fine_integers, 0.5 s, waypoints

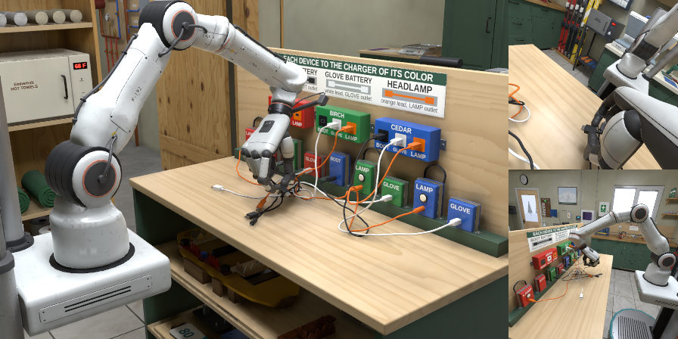R 564 17 67, 10 -14 -98, -97 -24 -6, 3, tips 23 48 155, 26 81 156, 9 64 89, -14 61 80, -31 59 72. Base. Camera -312 -1111 570, 55 78 -30, 81 -58 -2
56447,1671,6674,24224,-19019,2611,320,2262,4789,15488,2570,8118,15631,936,6361,8938,-1411,6094,7959,-3111,5923,7233,0,0,0

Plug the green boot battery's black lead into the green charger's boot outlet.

56731,3255,8784,26717,-14212,3483,0,2864,7289,14188,2967,6084,14401,935,6313,8966,-1429,6092,7946,-3059,5919,7240,5,-33,1
